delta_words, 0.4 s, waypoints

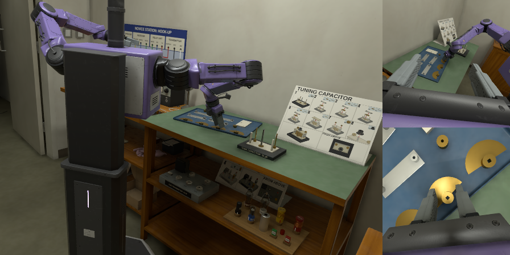R 194 481 1497, 37 91 20, 48 0 -88, 37. L -308 117 1663, 95 19 -24, -24 0 -97, 94. Base. Camera 511, 3 32 95, 100 -9 0

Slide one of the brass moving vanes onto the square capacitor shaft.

R down 5 tipaway 0 L right 0 B500500500
